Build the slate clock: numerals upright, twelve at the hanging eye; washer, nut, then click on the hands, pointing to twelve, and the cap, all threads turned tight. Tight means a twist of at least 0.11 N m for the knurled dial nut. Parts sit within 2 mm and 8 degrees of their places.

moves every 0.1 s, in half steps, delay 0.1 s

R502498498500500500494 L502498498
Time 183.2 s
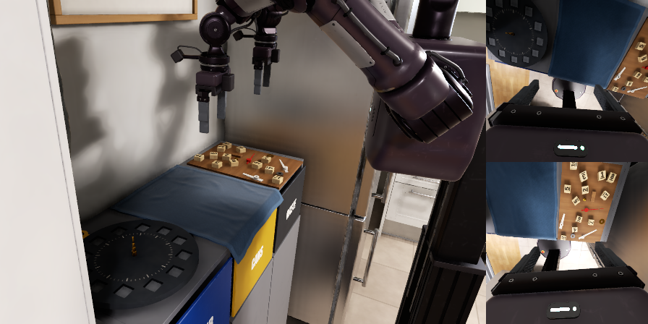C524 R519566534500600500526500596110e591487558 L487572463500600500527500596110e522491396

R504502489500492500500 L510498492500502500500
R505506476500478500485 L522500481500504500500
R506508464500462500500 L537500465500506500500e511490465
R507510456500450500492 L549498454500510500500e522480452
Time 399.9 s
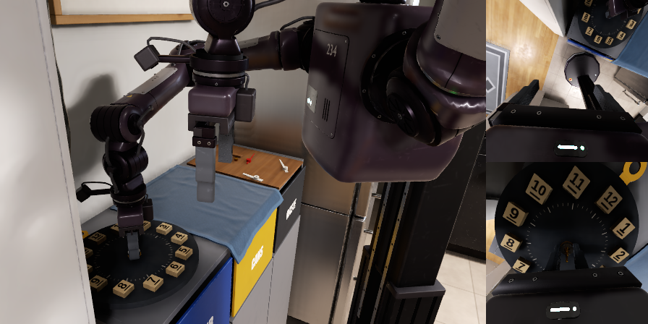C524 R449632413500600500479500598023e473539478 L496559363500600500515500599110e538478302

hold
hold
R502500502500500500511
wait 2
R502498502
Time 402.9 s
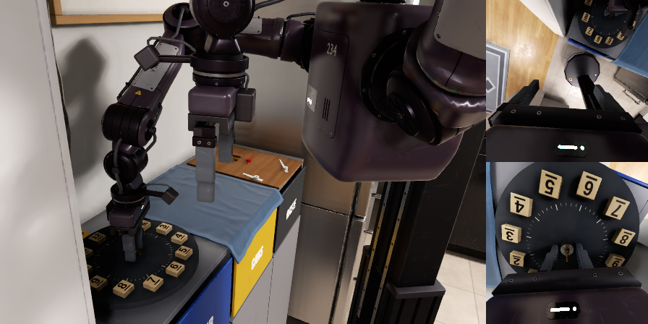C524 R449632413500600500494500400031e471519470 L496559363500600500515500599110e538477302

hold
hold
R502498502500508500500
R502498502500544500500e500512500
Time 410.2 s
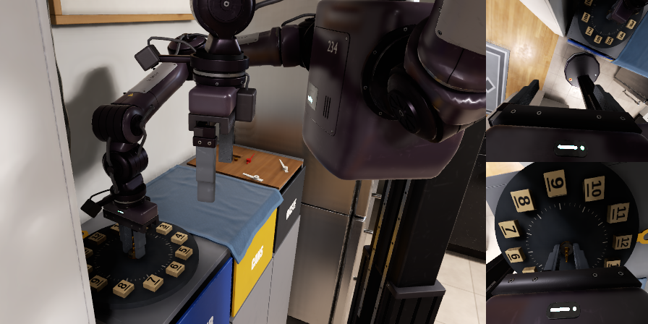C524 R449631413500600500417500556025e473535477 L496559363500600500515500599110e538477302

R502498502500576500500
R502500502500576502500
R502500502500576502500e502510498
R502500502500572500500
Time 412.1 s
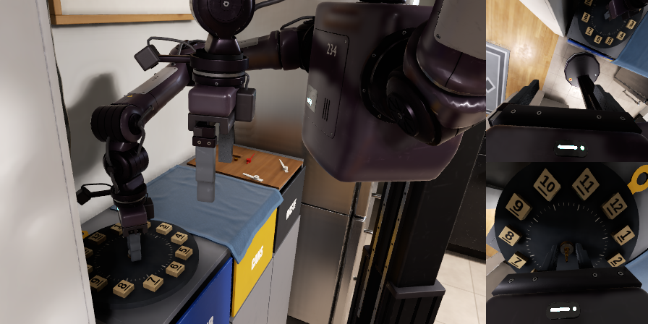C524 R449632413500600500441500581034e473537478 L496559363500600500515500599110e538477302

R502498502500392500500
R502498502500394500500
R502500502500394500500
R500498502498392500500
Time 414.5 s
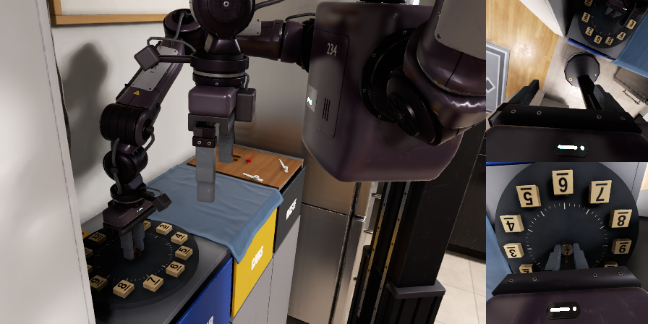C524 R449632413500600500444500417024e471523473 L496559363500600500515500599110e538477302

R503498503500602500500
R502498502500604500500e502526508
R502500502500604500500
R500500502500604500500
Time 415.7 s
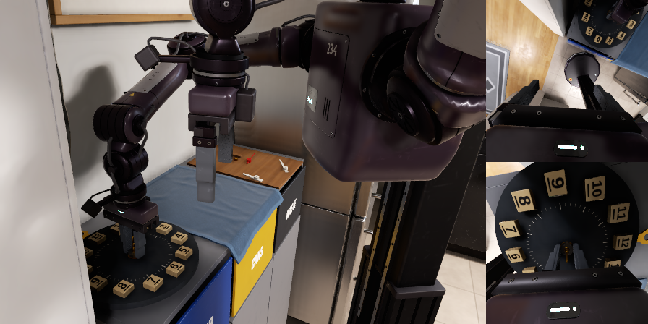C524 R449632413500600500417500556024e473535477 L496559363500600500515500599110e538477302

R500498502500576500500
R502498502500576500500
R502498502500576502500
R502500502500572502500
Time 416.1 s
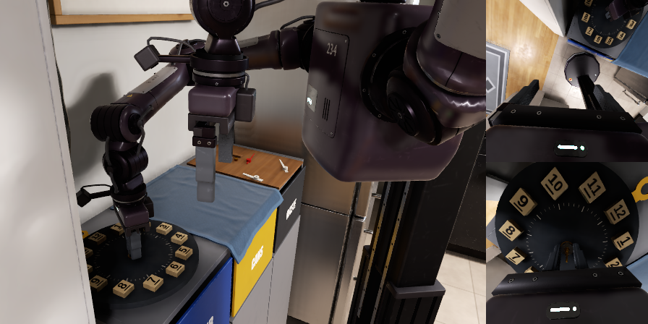C524 R449631413500600500463500593024e474540478 L496559363500600500515500599110e538477302

R502500502500544500500
R502498502500514500500
R502498502500502500500
hold
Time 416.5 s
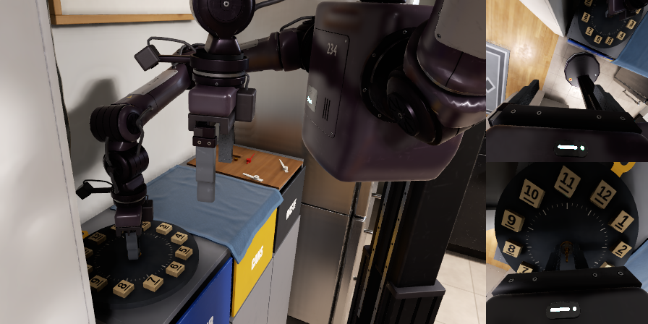C524 R449632413500600500482500598024e474541479 L496559363500600500515500599110e538477302

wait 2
R502496502
R502494502e497490497
R502494502
hold
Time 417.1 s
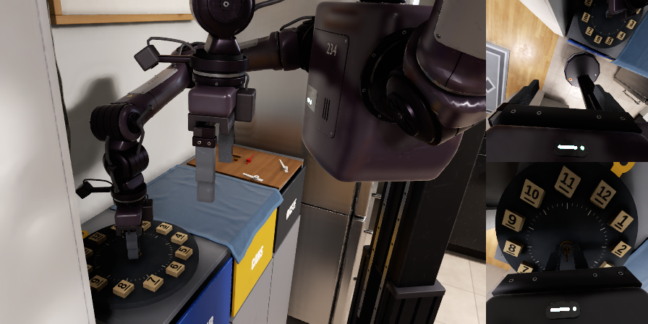C524 R449631413500600500482500598024e474540479 L496559363500600500515500599110e538477302

hold
R502492502
R502484502e495482495
R502476502e493468495
R502468502e493462495
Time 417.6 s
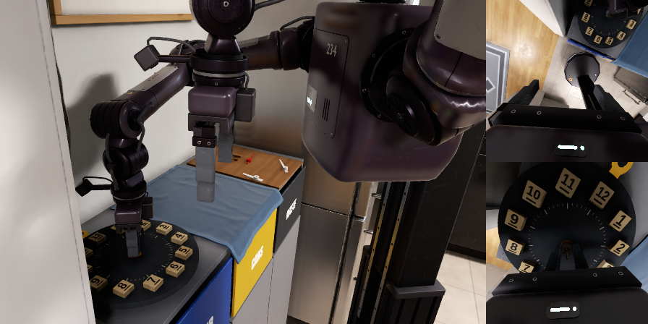C524 R449629413500600500482500598024e473536479 L496559363500600500515500599110e538478302

R502464502e496464499
R500464502e498476500
R500468502
R502472502500496500500
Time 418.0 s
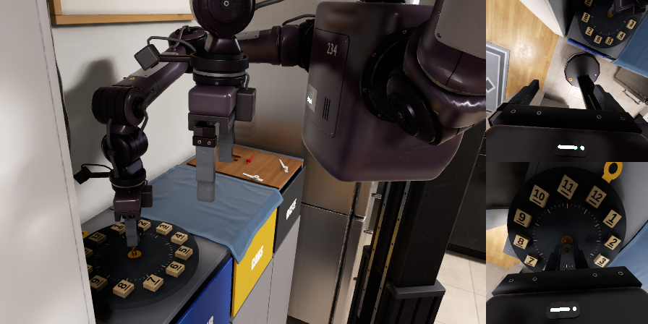C524 R449621413500600500482500598024e472530479 L496559363500600500515500599110e538477302

R502478502500472500500
R502482502500444500500
R506486507500428500500
R507486511500424500500
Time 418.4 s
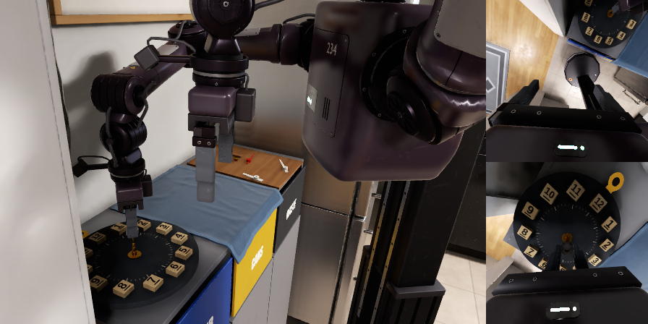C524 R449617413500600500454500589024e472526480 L496559363500600500515500599110e538477302

R507488515500418500500
R508492519500414500500
R511494520500410500500
R511496522500408500500e503476514
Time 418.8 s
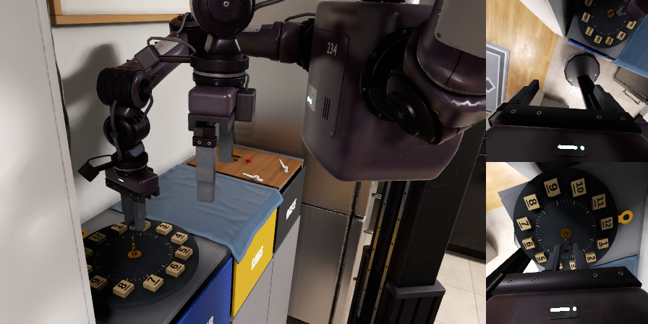C524 R450615417500600500410500543024e473523483 L496559363500600500515500599110e538477302

R511496522498404502500e505474521
R511496524495402505500e509478533
R514498526488400511500e517482549
R514498526483400516500e526484570
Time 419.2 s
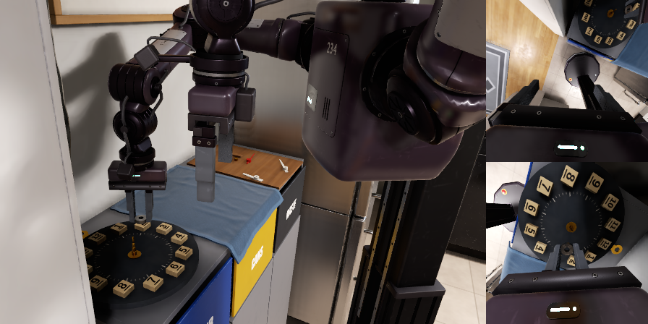C524 R452614421498600496405497470024e475517491 L496559363500600500515500599110e539478302

R512496526479400523500
R511498524478402529500
R513500524478406538500
R513500522479410544500e564506592
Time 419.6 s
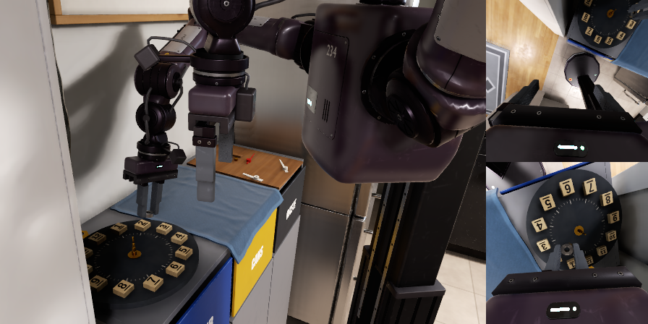C524 R455614427488596475454473416024e485517511 L496559364500600500515500599110e539478302

R513500522480416549500
R511500520481424551500
R513504520482430555500
R513504520483434561500
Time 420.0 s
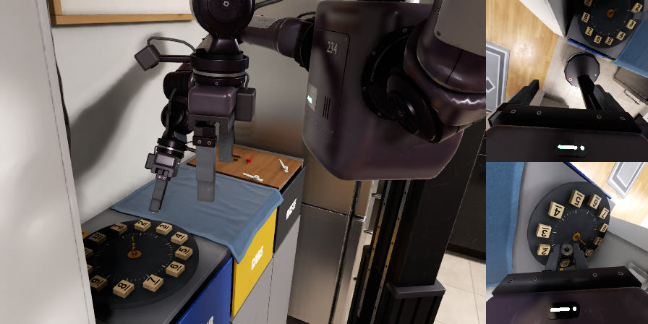C524 R457615431477584451524456414024e502521529 L496559364500600500515500599110e538477302

R512506518484440565500
R510508516485446569500e567542532
R507512515485452573500e554546523
R507516513485458573500e528542508
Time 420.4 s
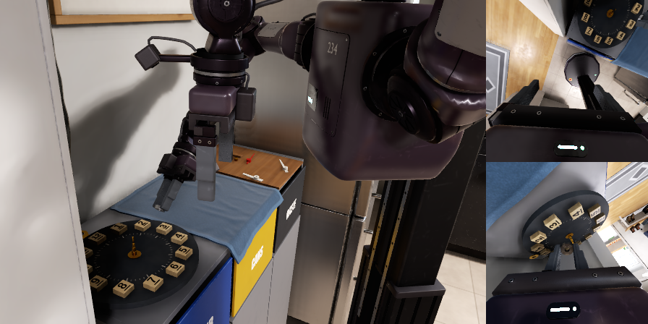C524 R459616435467565431571469437024e514527536 L496559364500600500515500599110e538477302

R504518509483470563500e499534496
R503518503475486543500e480542484
R502518500468496523500
R502516500469500515500
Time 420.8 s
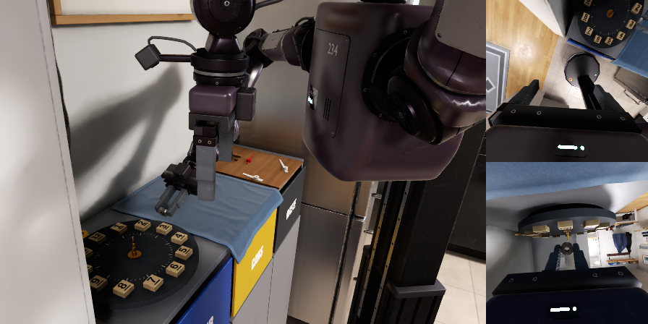C524 R460621437460534415591500457024e515539534 L496558364500600500515500599110e538477302

R503514497474500514500
R503512497478502511500
R502508498483502508500
R502504500491500504500
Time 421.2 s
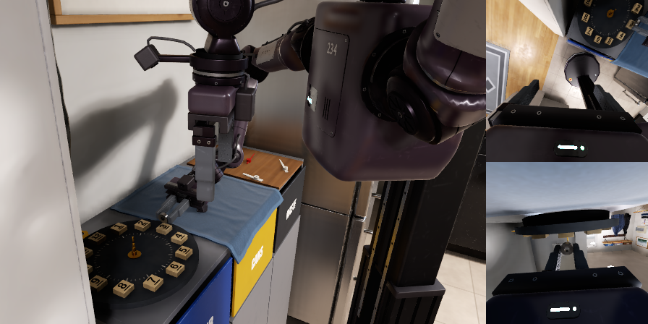C524 R460624437458513410590500457024e511549529 L496559364500600500515500599110e538477302

hold
hold
hold
hold
R502498498
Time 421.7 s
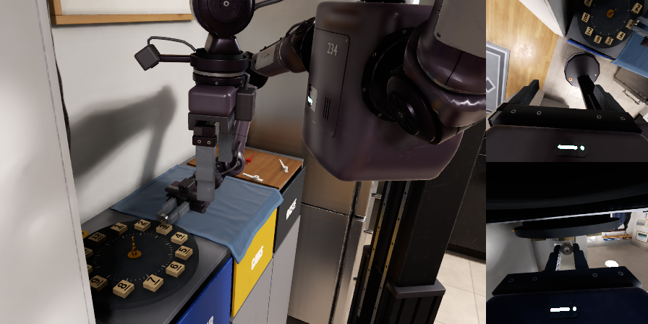C524 R460625437458510410590500457024e511550529 L496559364500600500515500599110e538477302

R501498496
hold
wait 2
R504500499
R504504499
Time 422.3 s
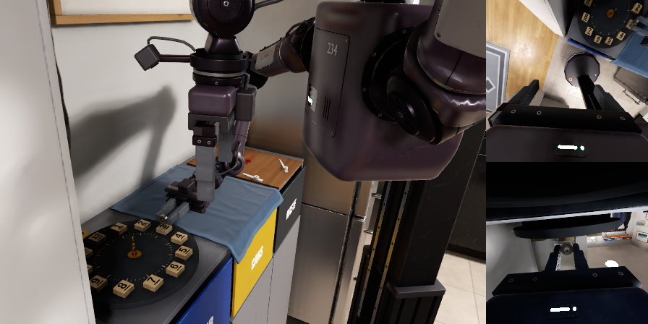C524 R460625437458510410590500457024e511550529 L496559364500600500515500599110e538477302

R504506499
R502504498
R502504498
R502502500500500500514
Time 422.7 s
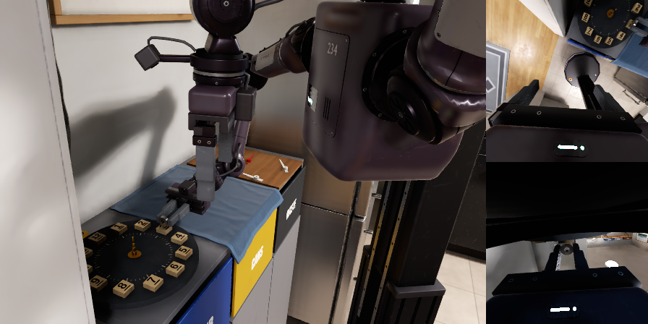C524 R460626437458510410590500457024e511551528 L496559364500600500515500599110e538477302

hold
hold
hold
hold
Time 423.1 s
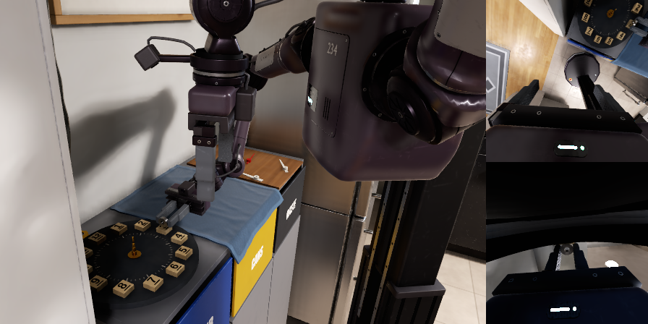C524 R460626437458510410590500457035e511551528 L496559364500600500515500599110e538477302

hold
R502498498502500500500
R502496498513500495500
R502494498525500490500
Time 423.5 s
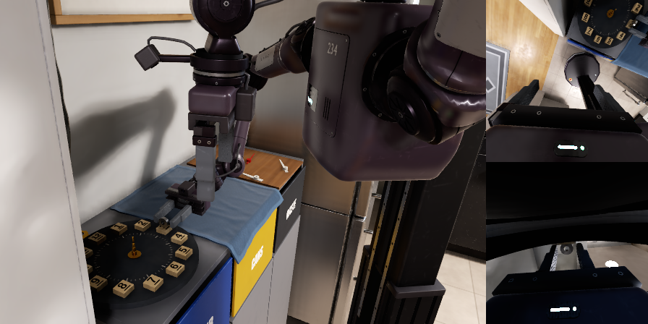C524 R460626437458513410590500457038e511549529 L496559364500600500515500599110e538477302

R502494500531500485500
R502496498537500482500
R502494498541498481500
R503494497545498480500
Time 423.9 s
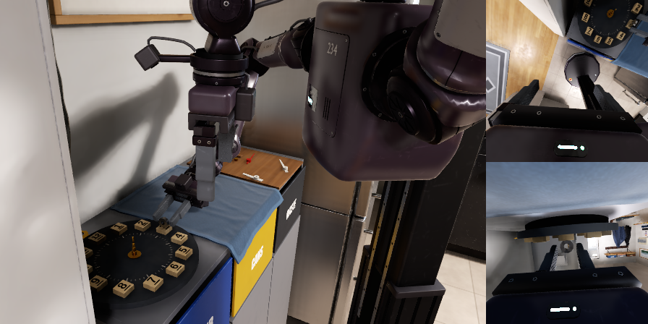C524 R460625436461539417590500457038e514537534 L496559364500600500515500599110e538477302

R503494495548500477500
R503496495552500476500
R502496498554498476500
R502496498556498473500
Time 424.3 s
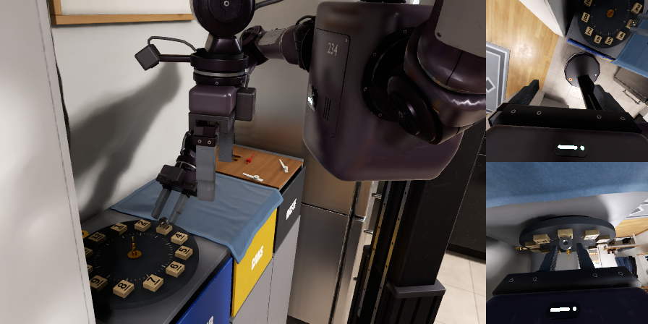C524 R460624436471573438590500457038e509531533 L496559364500600500515500599110e538477302

R502496498556500473500
R500496498556500475500
R499496496554500476500
R501496496552500474500
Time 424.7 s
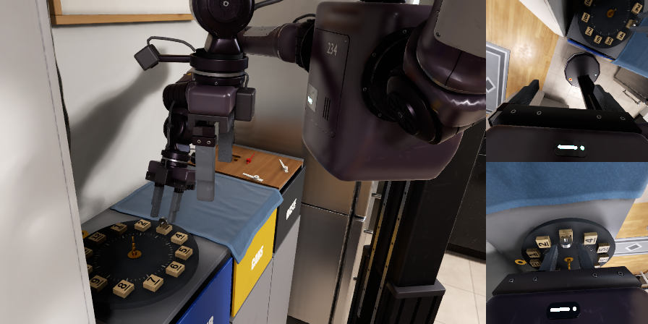C524 R459624436487596473591500458038e488526516 L495559364500600500515500599110e538477302

R503496495550502475500e416476369
R505498495548502477500e432468359
R505498497545500480500e450464357
R504498499541500481500e467468362
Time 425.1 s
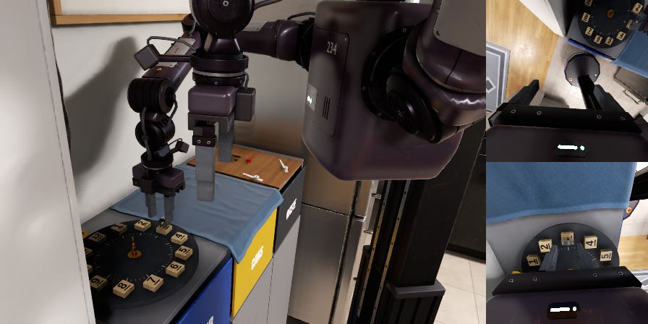C524 R459623435505599510591500458038e474519487 L496559364500600500515500599110e538477302

R504496499535500484500e483478377
R502496500528500488500e494488397
R502498502515500493500
hold
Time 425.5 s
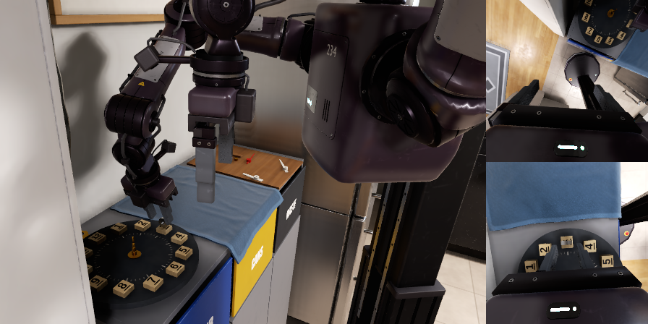C524 R459623435516593534591500458038e471515467 L496559363500600500515500599110e538477302

R503502503500500500500
hold
R502500502
R505508503
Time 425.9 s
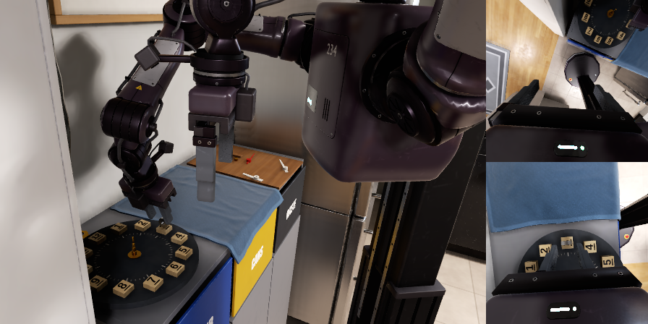C524 R459623435516593534591500458038e471516467 L496559364500600500515500599110e538477302

R506516507e500500492
R504518509e501498485
R504514507e500498492
R503510505
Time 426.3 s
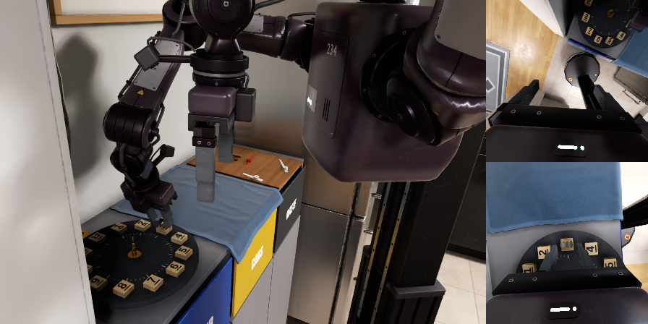C524 R460626436516593534591500458038e471515466 L496559363500600500515500599110e538477302

R503506505
hold
hold
R502500502500500500477
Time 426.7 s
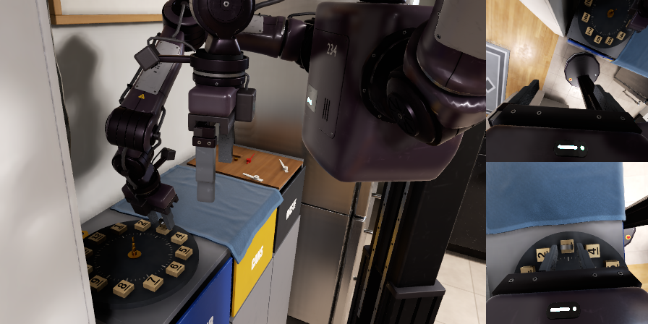C524 R460628437516593534591500458038e471516466 L496559363500600500515500599110e538477302

hold
hold
hold
hold
hold
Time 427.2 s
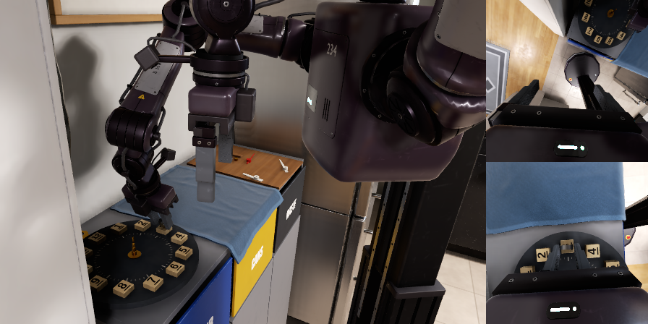C524 R460628437516593534591500458024e471516466 L496559363500600500515500599110e538477302

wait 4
R503498503
hold
hold
hold
R500494502489500507500
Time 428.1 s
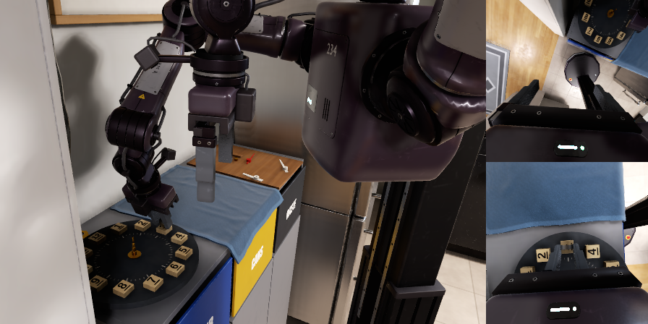C524 R460628437516593534591500458023e471516466 L496559363500600500515500599110e538477302

R500490498480500511500
R499488496474500512500
R498490492472500512500
R495492489470500513500
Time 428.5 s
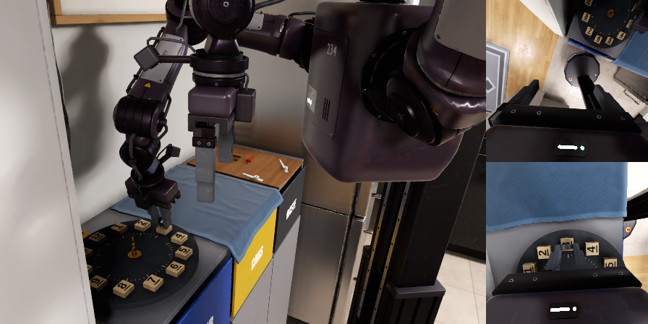C524 R459626436509598519591500458023e473512480 L496559363500600500515500599110e538477302

R495494485468500513500
R494494483467500516500
R494496481467500516500e526516578
R494498481465500516500e530534579
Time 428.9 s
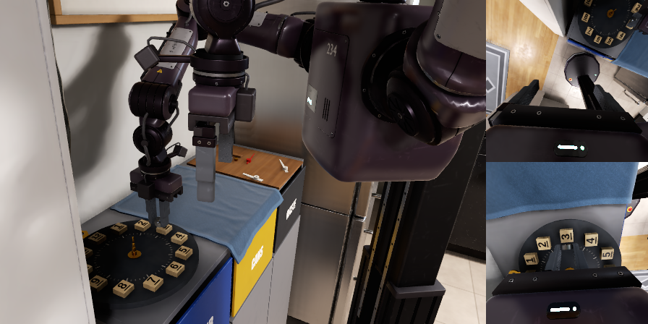C524 R458625433499600498591500458023e476512492 L496559363500600500515500599110e538477302

R494500483465500516500e533532575
R492502483465500516500e535530566
R494504483467500516500
R496502480467500516500e539540557
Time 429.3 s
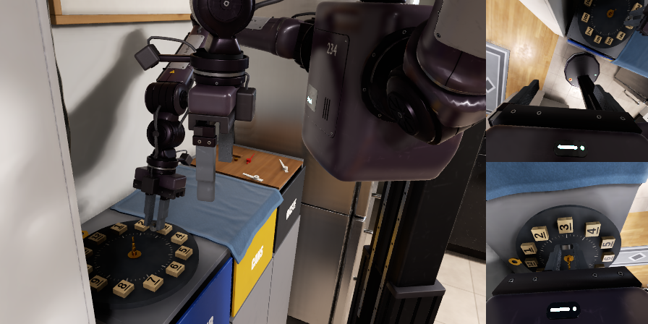C524 R456625428486594469591500458023e485521512 L496559364500600500515500599110e538477302

R496504480467500516500e542548552
R495506487467500516500
R495508489469500515500
R498512492470500513500
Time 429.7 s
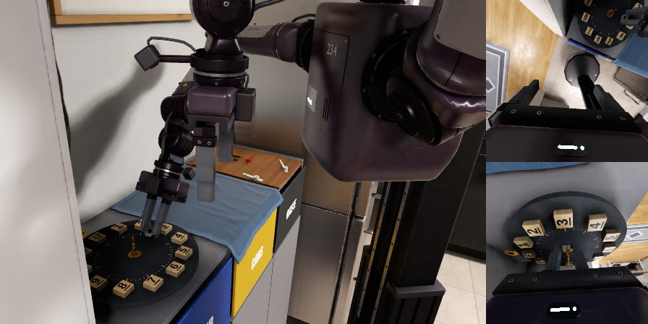C524 R454626425475581447590500457023e494529522 L496559364500600500515500599110e538477302

R501512496474500512500
R503512497480500511500
R504510499487500507500
R502508502493500504500e509520502
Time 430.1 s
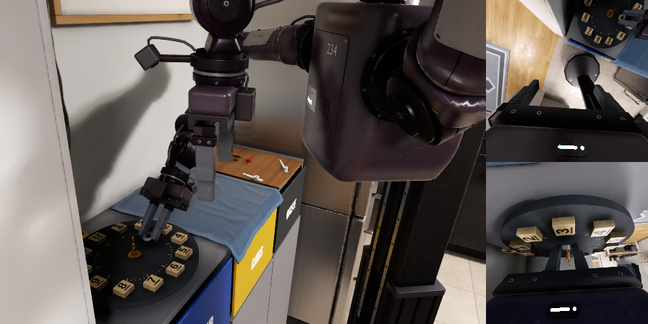C524 R454629424469569434590500457023e498534525 L496559364500600500515500599110e538477302

R502506500498500500515e507516503
hold
R504500499
hold
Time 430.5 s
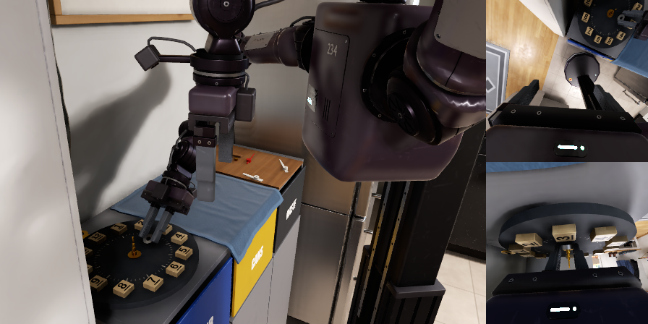C524 R454630424468567433590500457023e499536525 L496559364500600500515500599110e538477302

hold
hold
R502500500
hold
hold
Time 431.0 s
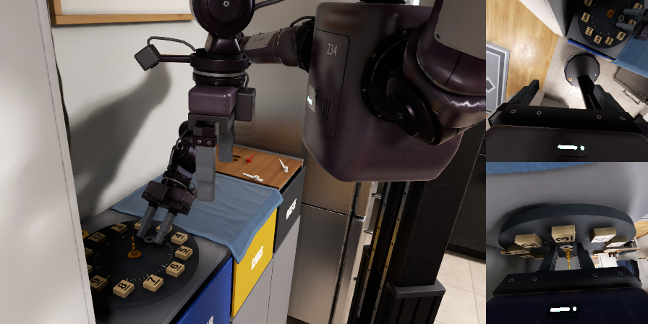C524 R454630424468567433590500457038e499536525 L496559364500600500515500599110e538477302

R502496500509500496500
R502492500520500489500
R502490500530498485500
R504490501533498484500
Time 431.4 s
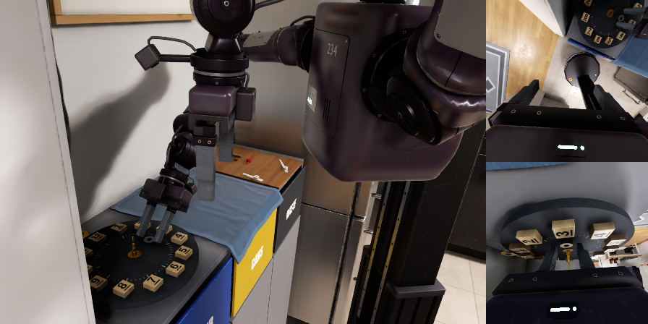C524 R454629424474578443591499458038e495533522 L496559364500600500515500599110e538477302

R502488502537500484500
R502488502539500483500
R503488503541500483500
R503488503541500481500
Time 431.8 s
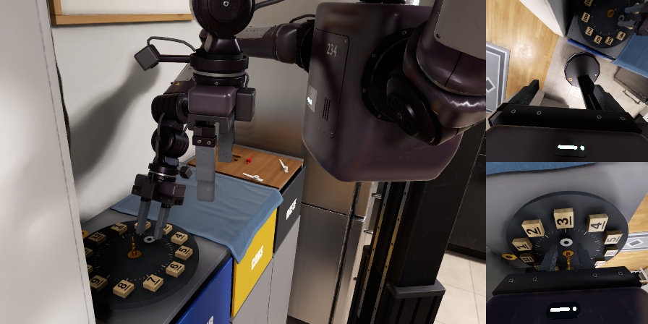C524 R454627425485593467591500458038e484527511 L496559364500600500515500599110e538477302

R502486502539500483500
R505488503535500484500
R505490503531500485500
R504492501526500488500
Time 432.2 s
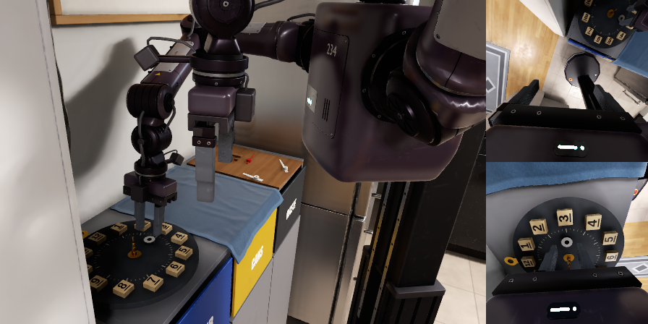C524 R454625425497600493591500458038e475523493 L496559363500600500515500599110e538477302

R502494502515500495500
hold
hold
hold
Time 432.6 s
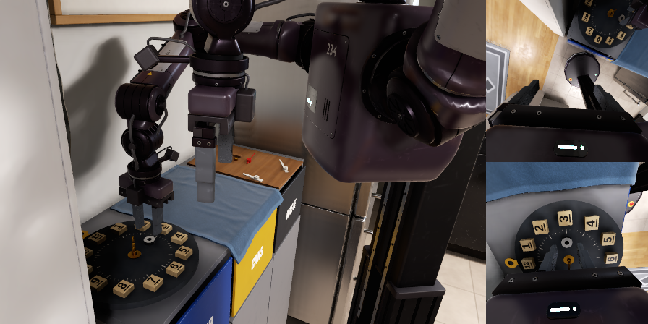C524 R454624425500600500591500458038e474522488 L496559363500600500515500599110e538477302

R502510502
R502520502
R502522500
R502522500
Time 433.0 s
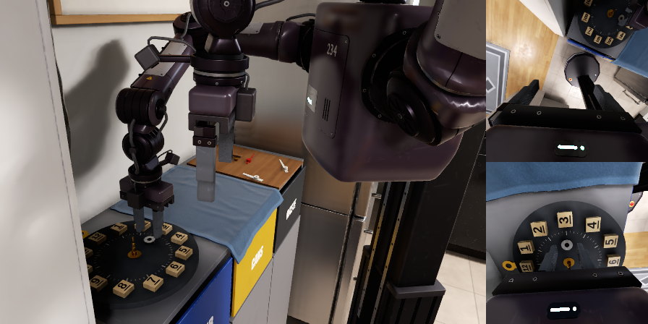C524 R454628425500600500591500458038e474524488 L496559363500600500515500599110e538477302

R502520502
R502514502
R502510502
R502508502
